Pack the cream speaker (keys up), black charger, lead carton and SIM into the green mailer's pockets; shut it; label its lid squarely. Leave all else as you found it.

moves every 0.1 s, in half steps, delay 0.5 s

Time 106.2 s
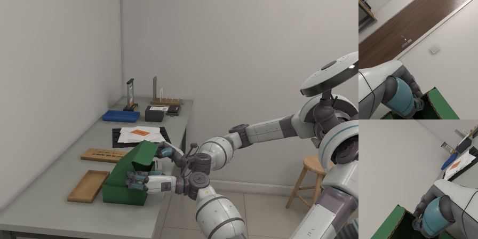C518 R465662619404504474473489596000t522547653i529567654m506566653e585669700 L456660561415504552552511584000t522452652i528432653m506432652e572698464

R554496492503496499500t499497499i501504499m501506500e549554499 Lt500475489m500505498
R547486508512486492500m501506501e561534522
R523470531527472484500t499497500i501503500m500505501e564474567
R507458547536462479500t500495501i501506501m499506501
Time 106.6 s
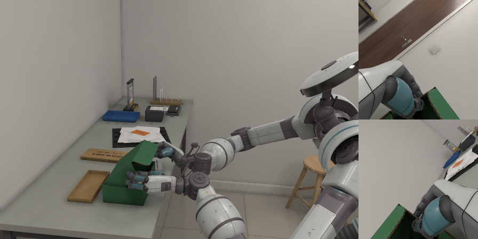C518 R466662618405504470470488595003t522545653i528569654m505567653e588673700 L456660561415504552552511584000t522452652i528432653m506433652e572698465

R501452555540458476500t500498500
R500454553540456475500t500496501i500505501m500505501
R499452550541456473500t500497500
R496454542540458475500t500497500i500504500m500504500e534386555
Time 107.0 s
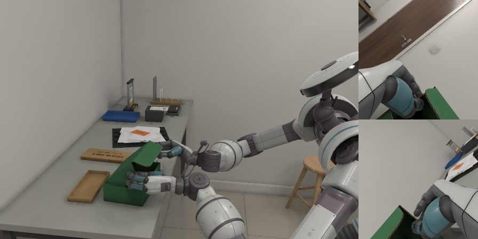C518 R475660618407511464462484591013t521540652i529573653m507574653e598682701 L456660561415504553553511584000t522451652i528433653m506433652e572697464

R492460532537462477500t500495500i500506500m500506500e515420529
R487468518535462477500t500498500i500502500m500502500e494436513
R480472504535462477500t500496500i500503500m500503500e474426503
R477474494537464477500t500498500i500501500m500501500
